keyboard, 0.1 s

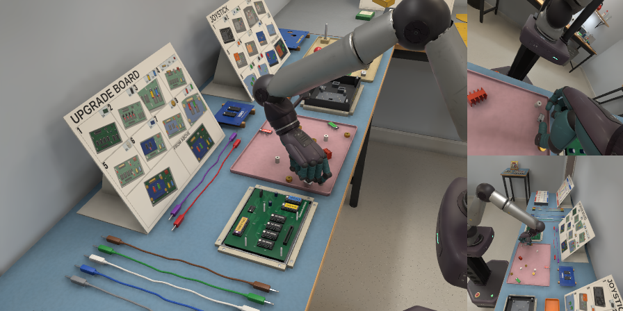R 162 673 854, 0 100 -1, 72 -1 -69, 15, tips 17 26 107, 17 68 108, 7 44 74, -10 40 66, -21 39 59. Base. Camera 693, -2 57 82, 100 3 0

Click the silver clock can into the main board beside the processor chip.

> f2
